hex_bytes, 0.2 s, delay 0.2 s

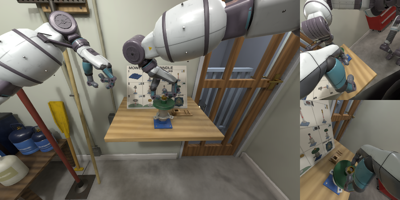R 71 227 439, 2 100 -1, 99 -2 13, 23, tips 24 28 133, 25 88 135, 9 54 93. L -210 161 419, 0 100 1, -97 0 23, 24, tips 24 -28 133, 25 -89 135, 9 -54 93. Camera 380, 0 47 88, 100 0 0

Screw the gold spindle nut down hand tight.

80C81E8047F581E28BCEE7FF8147F98037EC801800800800801802800800800800CCE800800800800800800800800800
